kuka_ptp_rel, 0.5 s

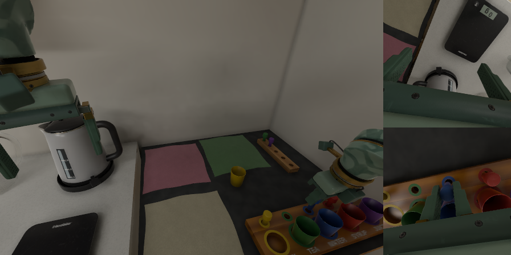R joints 27 136 -59 137 -93 32 23, 257 -489 959, 21 -5 -98, -24 -97 0, 21. L joints 134 19 -98 89 -96 116 -150, 453 57 1183, 0 0 -100, 0 100 0, 110. Torso joints 302. Base. Head -28 30. Camera 160 -43 1363, 76 -41 -50, -47 -88 0

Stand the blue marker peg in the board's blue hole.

R: PTP_REL {A1 -0.47, A2 -0.65, A3 -0.44, A4 -0.32, A5 -1.17, A6 -0.60, A7 0.99}
R: GRIP(15.2)
